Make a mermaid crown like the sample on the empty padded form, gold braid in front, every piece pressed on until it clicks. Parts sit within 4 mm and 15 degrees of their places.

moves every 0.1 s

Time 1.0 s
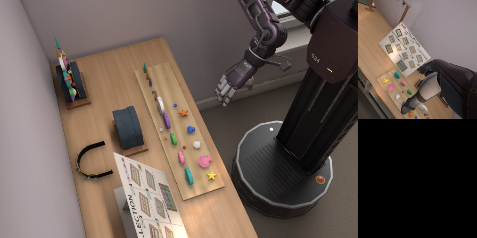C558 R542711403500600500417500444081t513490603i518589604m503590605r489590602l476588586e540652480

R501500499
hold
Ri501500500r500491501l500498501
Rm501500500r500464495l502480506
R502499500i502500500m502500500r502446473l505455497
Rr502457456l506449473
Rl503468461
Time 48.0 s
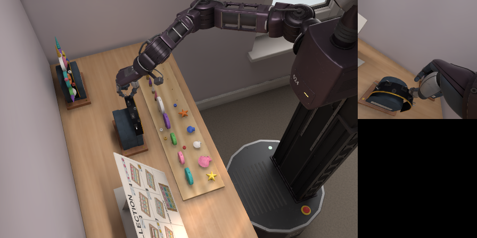C558 R457738426491600498402491482010t512524605i513554605m505537562r492534556l482533550e522707487

R500506498501500499500
R499513497502500497500
R499517497
R500517499
R502513500
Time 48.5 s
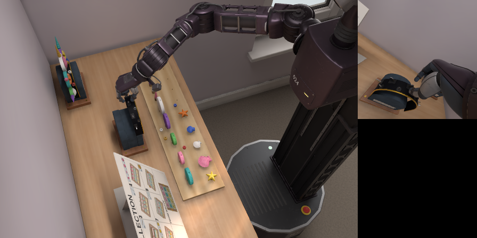C558 R457746425494600500402494481010t512524605i513554605m505537562r492534556l482533550e522709485

R502509500
R502506499
R501504499
hold
hold
hold
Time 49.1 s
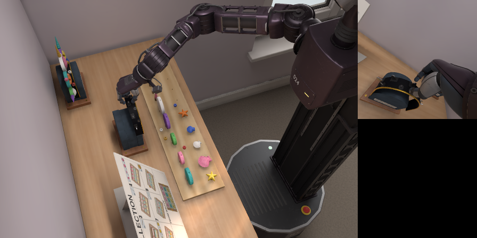C558 R457748425494600500402494482009t512524605i513554605m505537562r492534556l482533550e522711485

Rt500507500i500495500
hold
Ri500494500
Rt500506500i501494500
Rt500507499i500499499
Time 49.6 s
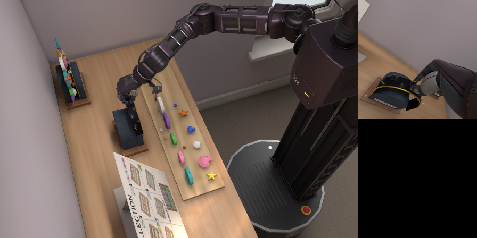C558 R457748425494600500402494481000t512531605i513548606m505537562r492534556l482533550e522711485

Rt500507499
Rt501507497i502491497r500500499l500500499
Rt501512495i502484495m500500497r500500497l500500498
Rt502516493i504480493l501500498
Rt502516493i503483493l501501498
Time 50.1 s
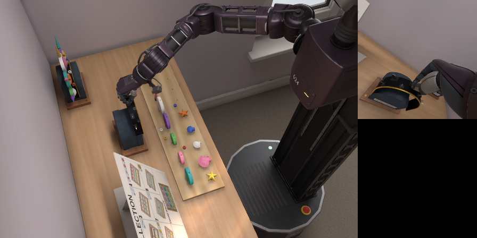C558 R457748425494600500402494482000t512536604i514545605m505537560r492534553l482533548e522711485

Rm500500497r500500498l501501498
R501499499r500500498
R501498499m500500497r500500498l500500498
R501497499
R501495499m500500497r500500498l500500498
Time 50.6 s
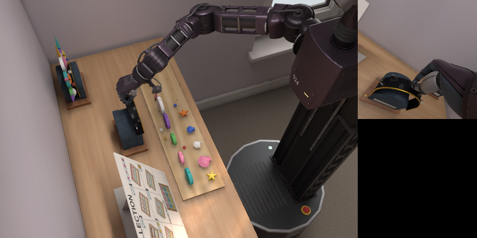C558 R457748425494600500402494482000t513536604i515545605m505537556r492534551l482534546e522711485

R502494499
R503492500499500503500
R504487501496500507500t503516493m500501498r500501498l500501498
R505489502495500511500
R505496502494500515500
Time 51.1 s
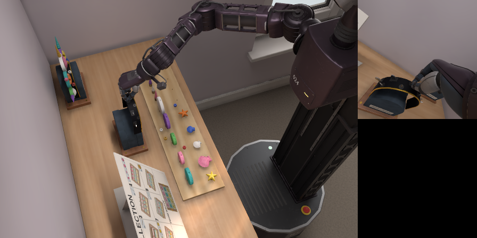C558 R457743425482598494403481482000t513536604i515545605m505538553r492535548l482535543e523711489

R505503501494500516500e510509517
R504506500495500514500r499501499
R503506499497500510500
R503505499498500506500
R502503499499500503500
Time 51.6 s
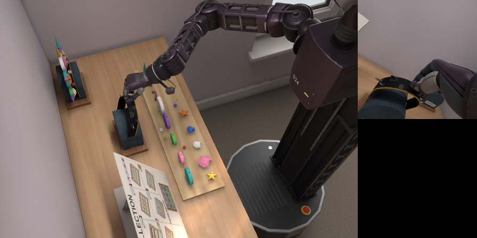C558 R458746425464592488409462484000t513536604i515545605m505538553r491536547l482535543e528716495

R501502500
hold
hold
hold
R503504500500503502500
R506508501500505504500
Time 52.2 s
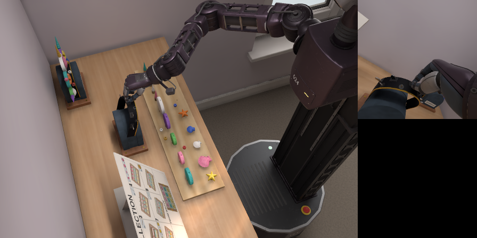C558 R458747426462592488409461486000t513536604i515545605m505538553r491536547l482535543e528717495

R507508501500504503500
R507505501t504516493
R506503501
R505501501501500498500
R501499500502500496500
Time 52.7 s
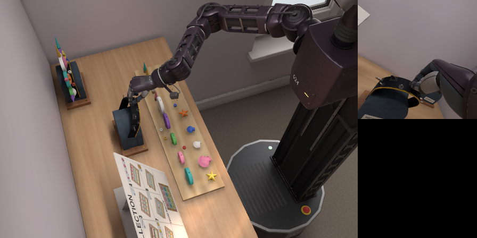C558 R461750427460591490409459489000t514536604i515545605m505538553r491536547l482535543e529719495

R498497498502500495500
R496496497502500494500
R495496497502500494500
R494497497502500495500
R494498497502500495500
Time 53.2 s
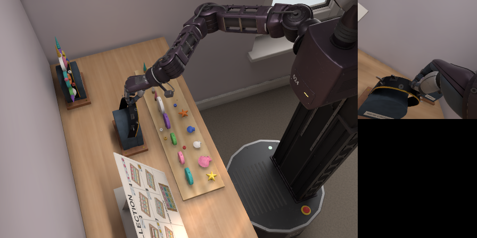C558 R459749426469595493406468488000t514536604i515545605m505538553r491536547l482535543e527717492

R495498497502500494500
R495499497502500494500
R495500497502500496500
R496501497501500497500
R497502498501500497500
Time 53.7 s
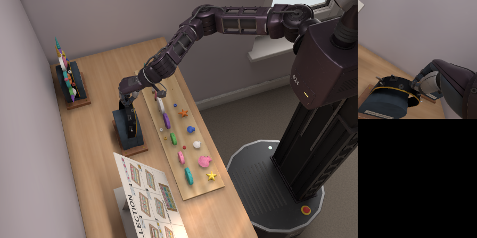C558 R456749425478597496403477487000t514536604i515545605m505538553r491536547l482535543e524715487

R496502498501500498500
R497502498501500499500
R498502498
R500501498500500499500
hold
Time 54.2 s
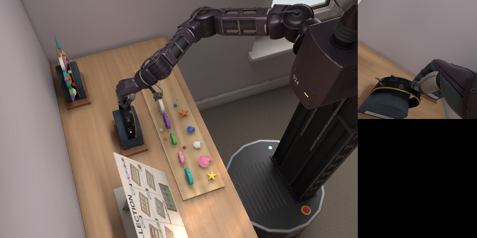C558 R454751424481598497403481486000t514536604i515545605m505538553r491536547l482535543e523715485

hold
R499503499501500499500
R496509498502500497500
R495514497502500495500
R495516497501500495500
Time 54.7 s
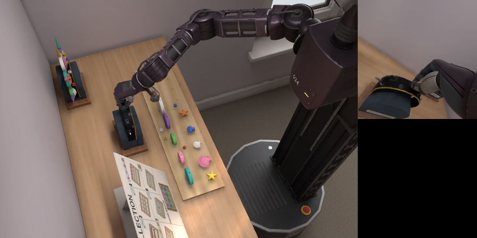C558 R452754424485599499402485486000t514536604i515545605m505538553r491536547l482535543e522715482

R497516499501500497500e499503493
R500515499e500503497
R502512500
R502510500
R501509500
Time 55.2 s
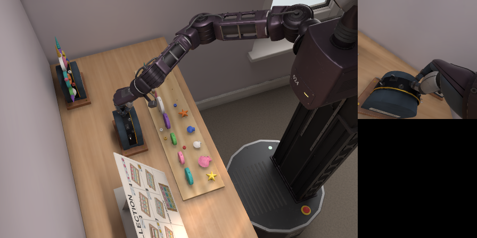C558 R451762423489599500402489486000t514536604i515545605m505538553r491536547l482535543e522718480

R501509499
R501508499
R502511499t505515494i502483492
R501515499
R501518500t501515493
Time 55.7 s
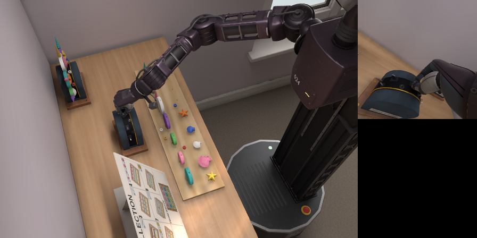C558 R451764423487599499402487486000t513536604i514545605m505538553r491536547l482535543e522719479

R501518500
hold
R501511500
R501505500
R501502500
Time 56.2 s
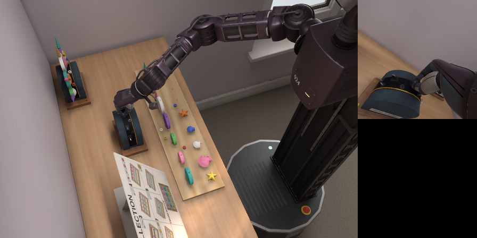C558 R451764423487599499402488486000t512536603i514545605m505538553r491536547l482535543e523719479

R501499500
R501498500
R501497500
hold
R502497500
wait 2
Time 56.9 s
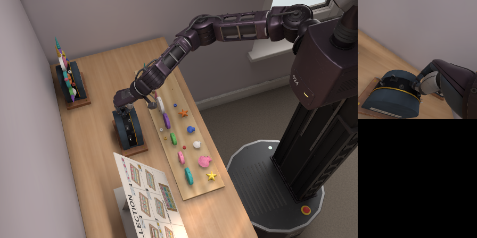C558 R451764423489599500402489486000t512536603i514545605m505538553r491536547l482535543e522718480

Rt501508497i501491497
Rt500501500i500499500
Rt500498500i500502500
Rt500496500i500504499
Rt500489500i499509499m500500502r500500501l500500501
Rt500489500i499510499m500497504r500497503l501498502
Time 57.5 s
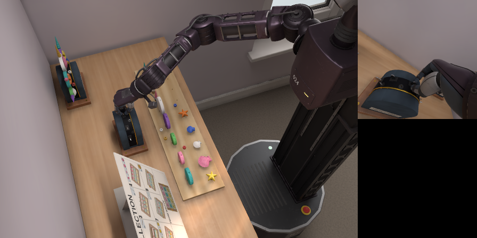C558 R451763424489599500402489486004t512529604i513552605m505537554r491535548l482535543e522718480

R501500499i499507500m500500504r500499505l500498504
Rt501496501m500500503r500499503l500499503
R501498499i500500501m500502504r500500502l500500502
R501495499r500500502l501500501
R501491499i500499500l500500501
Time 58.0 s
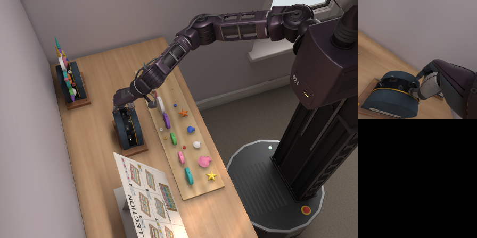C558 R451762423489599500402489486012t513523605i513557606m506538560r491534552l482533547e522718480

R502488500m500500502r500500502l500500501
R502485500r500500502l500500501
R501482499l501500501
R507486504499501500500m500500501r500500502l501500501
R518496513498501501500l500500501e507497524
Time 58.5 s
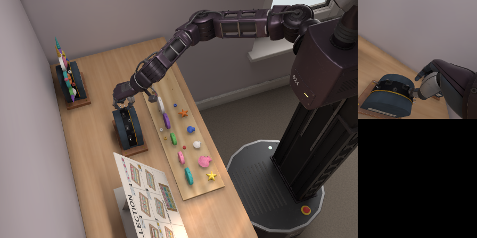C558 R453755425488599499402488487012t513523605i513556605m506537561r492534555l482533549e522715482

R528507522497501501500m500499501l500500501
R534514528l500500501
R537518530498501499500
R537520530498501499500
R538520529
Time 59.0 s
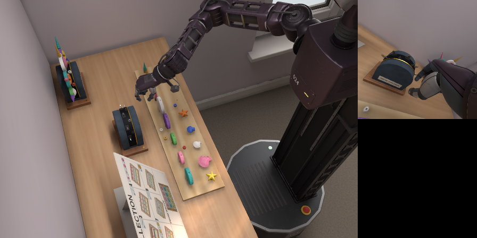C558 R469763438488599495401487489011t513523605i513556605m506536562r492534556l482533550e532717502

R538521528499501498500
R538522527500501497500
R537523526501501496500
R536526524502501495500e519494520
R534530521503502494500e514496514
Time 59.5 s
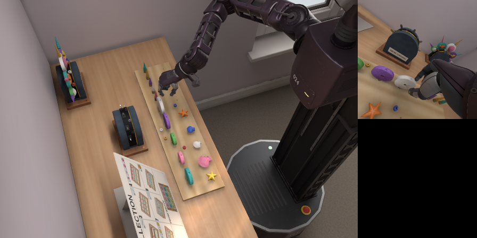C558 R491777454494600496401494491011t513523605i513556605m506536562r492534556l482533550e545716516

R527532515503502494500
R516531508503501495500
R507525502503501497500
R502517499
R501509499
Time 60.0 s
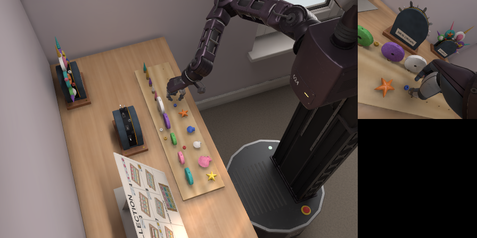C558 R497790457500600501400500493011t513523605i513556605m506536562r492534556l482533550e547720516

R501504499
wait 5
R500500500
hold
hold
R500499499
hold
R500501499
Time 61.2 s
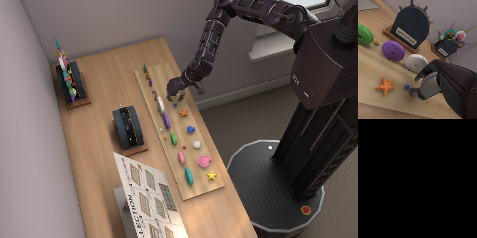C558 R497790458500600501400500493011t513523605i513556605m506536562r492534556l482533550e547720516

R499506499
R499511500499499499500
R499514500
R500514499
R501512499
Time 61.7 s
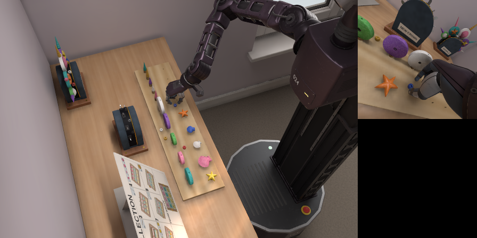C558 R496796458501600500400501492011t513523605i513556605m506536562r492534556l482533550e547723515

R501509499
R501505499
R500503499
hold
hold
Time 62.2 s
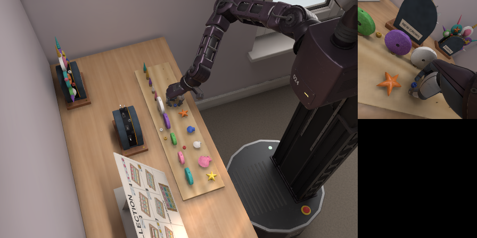C558 R496799458501600500400501492011t513523605i513556605m506536562r492534556l482533550e547724514

hold
R501501500
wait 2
R501501500t499506500i500496500
hold
Ri500495500
Rt500507499i501495500
Rt500507499i501495500
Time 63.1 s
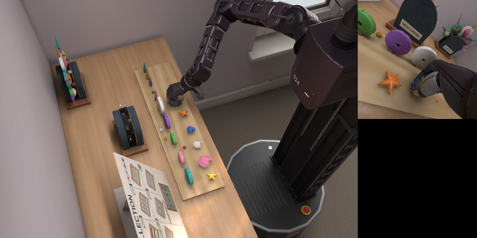C558 R496799458501600500400501492005t513527605i513552605m506536562r492534556l482533550e547724514

Rt500504499i500499500
Rt500506498i500495498r500500499
Rt501511496i501491496m500500497r500500497l501500498
hold
R501499499
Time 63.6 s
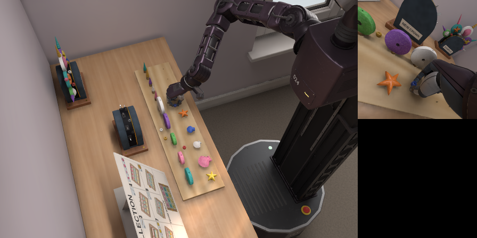C558 R496799458501600500400501492002t513528605i513550605m506537561r492534554l482533549e547724514

R500496499i501492498m500500497r500500498l501500498
R500493499t500508498i501493498r500500498
R501490499t500505499i501495499m500500497r500500498l500500498
R501489500t500504499r500501498
R501484504i501495499l500501499
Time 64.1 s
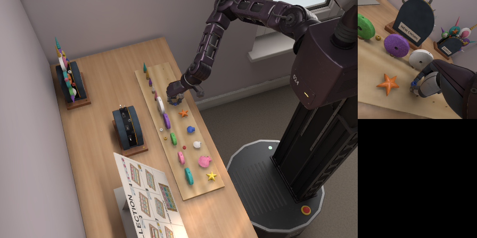C558 R496796458501600500400501492003t512529605i513551605m506537556r492534551l482533546e547723515

R503477511499501499500
R503474519497503495500
R500477526494505490500
R495480529490507487500
R490482530488508488500t501505499m500500501r500500501l500500501
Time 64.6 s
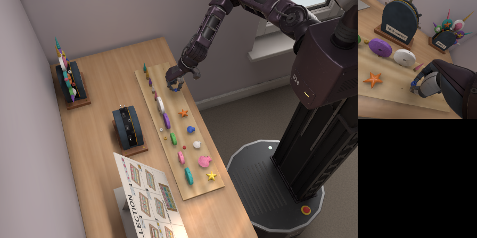C558 R497784468513599491401513498003t512528605i513551606m506537556r492535550l482534545e551711523

R485482529486509490500
R482484528485510492500
R479486525485510495500
R477487523484510497500
R475488520483509499500
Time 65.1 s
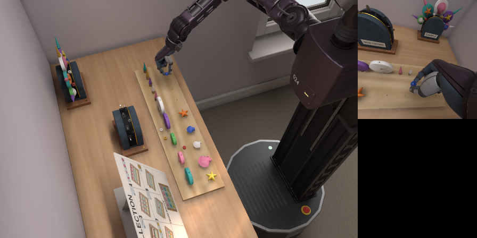C558 R487776482521590461404526510003t513528605i513551606m506537557r492535551l482534546e555704527

R474490517483508500500
R478492512485507501500
R483494508488505502500
R490496504492503502500
R496498501
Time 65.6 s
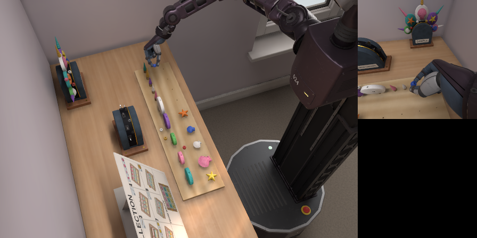C558 R476772488514578439405527513003t513528605i513551606m506537557r492535551l482534546e553707525

hold
hold
R501500498
hold
B500498504
B499494517
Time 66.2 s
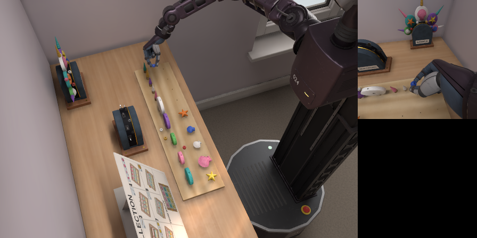C558 R475771487514577438405527513003t513528605i513551606m506537557r492535551l482534546e553707525

B498488534
R500500500 B498483550
B498479560
B498477565
B497477564
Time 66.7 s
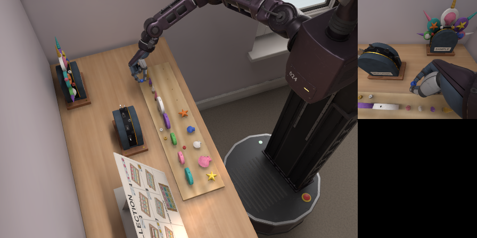C558 R463772466526577442404527493003t513528605i513551606m506537557r492535551l482534546e533707519

B498480558
B498484546
B499490530
B499496513
hold
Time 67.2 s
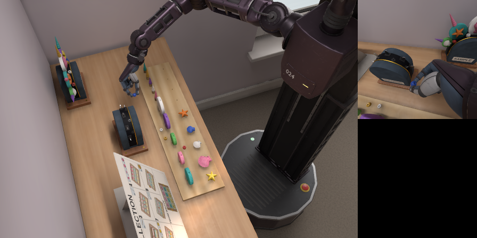C558 R458772452533577446406527481003t513528605i513551606m506537557r492535551l482534546e519707512

hold
hold
hold
hold
hold
hold
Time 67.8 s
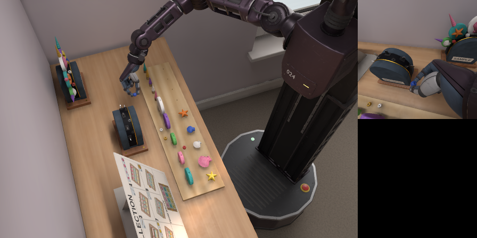C558 R458772452533577446406527481003t513528605i513551606m506537557r492535551l482534546e519707512

R496498499497501500500
R490497498493502499500
R485497497489503498500
R482497495485504498500
R483498492484504499500
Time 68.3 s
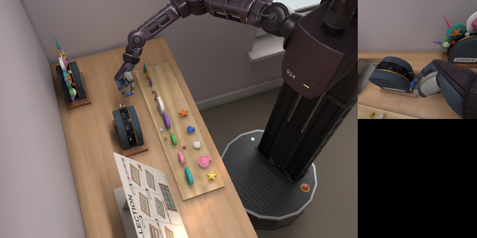C558 R452770450532567434406527481003t513528605i513551606m506537557r492535551l482534546e518712508

R485500491484504500500
R490502490486503500500
R495503491489502500500
R499503492493501500500
R501502493
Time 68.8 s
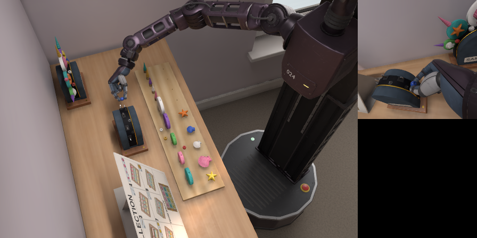C558 R447771446530551419405523480003t513528605i513551606m506537557r492535551l482534546e517721502

R502501495499500500500e502507497
R502500497
hold
hold
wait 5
R504501497
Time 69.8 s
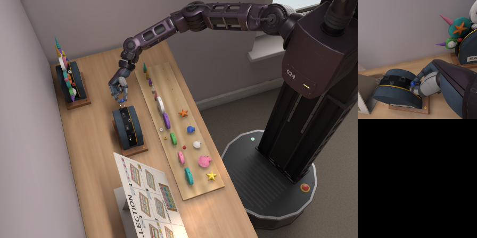C558 R447771444530550418405523479003t513528605i513551606m506537557r492535551l482534546e517723501

R505503495501500500500
R504503495
R503501496
R502501497
R502501497
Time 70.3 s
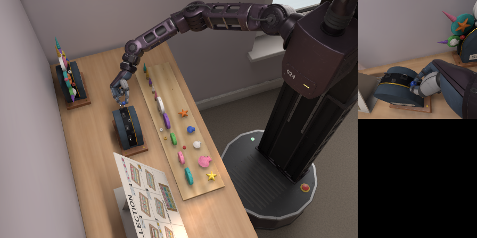C558 R448773442530550419405523479003t513528605i513551606m506537557r492535551l482534546e517723502

hold
R502500498
hold
hold
R502501497t502507498i501493498
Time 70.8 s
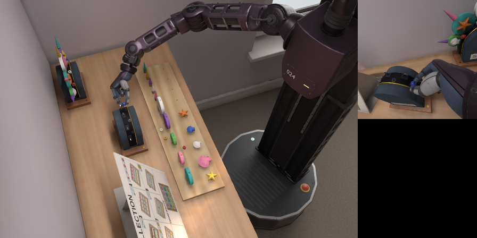C558 R448773442530550419405523479003t513528605i513551606m506537557r492535551l482534546e517723501

R503502494t502510497i501490497m500501499r500501498l500500499
R503503493i501489496m500500498l500500498
R503502494t501511497m500500497
R504503492t501513496i502488496r500501498l500501498
R504504491t502515495i503486495m500501498
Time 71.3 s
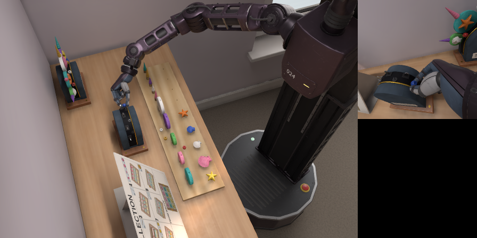C558 R449774440529550419405523480002t513529605i513550605m506537555r492535549l482534544e518724501

Rt502517494i503484494r500501498
Rt502520492i503482492
R503500495t502522491i503481491
R503498498t503523491i503480491
R502497499t503522491
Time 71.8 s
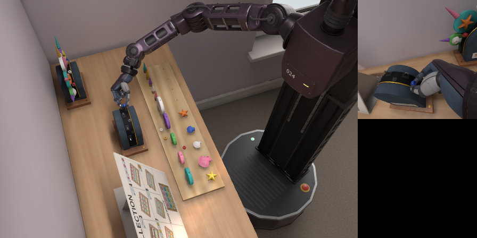C558 R449774440529550419405523480001t513530604i513549605m506538553r492536547l482535543e518724501

R501497500
R500497501
R500497501
R500497501
hold
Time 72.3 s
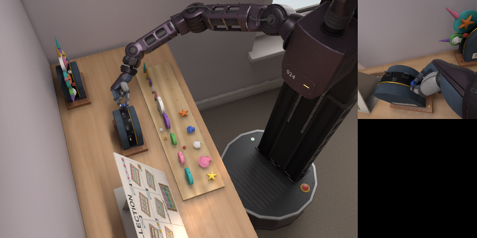C558 R449774440530550419405523479001t512530604i513549605m506538553r492537547l482535543e517724501

R501497501
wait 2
Rt503516494i503484493
Rt501506498i501494498
R500496503t500499500i500501500
R499495506t500497500i500503500
R498493509t501495500i500504500
R498493510t500490500i499508500m500498503r500498502l500500501
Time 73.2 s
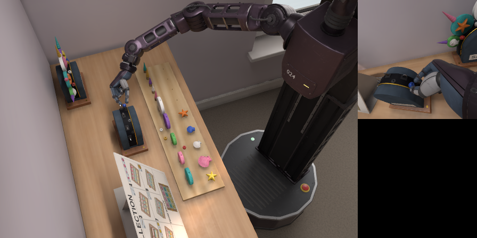C558 R448772443529550419405523480006t512527605i513552605m506538553r492537547l482535543e517723502

R497492512t500492500m500499503r500499502l501498503
R497492513m500499506r500498505l500499504
R498494509m499500505r500499503l500499502
R500497503m499500505l500500501
Rm500500502r500500502l500500501
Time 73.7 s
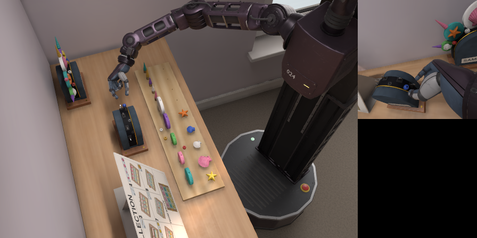C558 R446769448530550419405523479016t512519605i512559605m505536560r492534552l482534547e517721503

Rm500500502
Rl500500501
Rr500500503l501499503
R501498500501499502500t501504500i501497500m500501501
R501495501503496504500t501511498i501490498m500501499r499500500l501500501
R502491499505493508500t501505499i501496499m500501500r499500500
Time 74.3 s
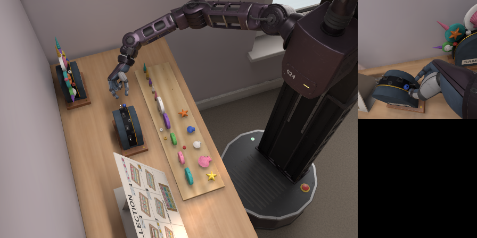C558 R446769448530553421405521477011t513523604i513556605m505537562r492534555l482533550e517721503

R505488494506491511500t501511497i501489497m500500499r500500498l500500499
R508486490507489512500t499496501i499503501m500500501r500500501l500500501
R511486486508488513500t499495501
R514487484508487513500l500500501
R516488482507487513500
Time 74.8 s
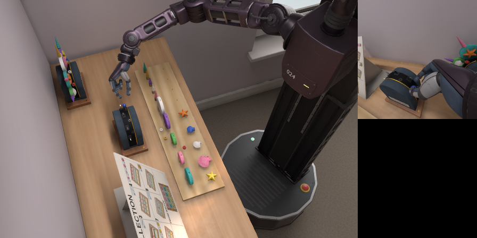C558 R451763443532569435408504460010t512523604i513555605m505537562r491534556l482533550e517716506

R518490481507487513500
R520492480507487512500
R522494480507487512500i500501500
R523496479506486512500
R524498479506486512500
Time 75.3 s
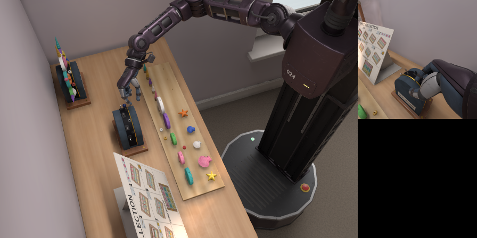C558 R461760433528583452422491439012t512522604i513556605m505537562r491534556l482533550e518712509

R525501479506486512500
R527503480506486512500
R528504480506487512500
R529506480506486512500e498498498
R530508481505486512500
